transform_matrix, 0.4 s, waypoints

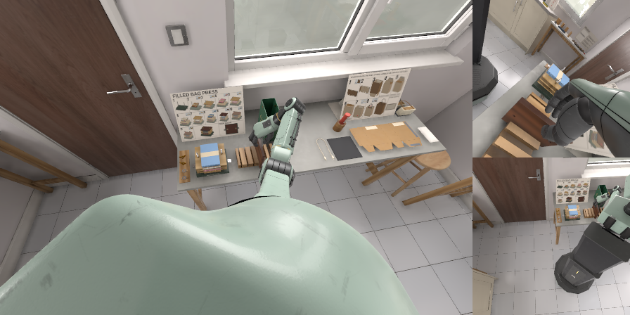R 614 240 884, 8 6 -99, -69 73 -1, 27, tips 19 33 149, 31 79 150, 8 79 150, -13 48 80. Base. Head 34 60. Camera 85 38 1661, 42 28 -86, 56 -83 0
matrix: -0.722 -0.687 0.077 0.614 -0.684 0.727 0.064 0.240 -0.100 -0.006 -0.995 0.884; gripper: 0.027; thumb: 0.019 0.033 0.149; index: 0.031 0.079 0.150; middle: 0.008 0.079 0.150; ring: -0.013 0.048 0.080
base: 0.000 0.000 0.000
head: 0.600 1.042

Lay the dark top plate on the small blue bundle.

matrix: -0.725 -0.685 0.074 0.613 -0.681 0.729 0.067 0.240 -0.100 -0.002 -0.995 0.870; gripper: 0.026; thumb: 0.020 0.033 0.149; middle: 0.008 0.078 0.149
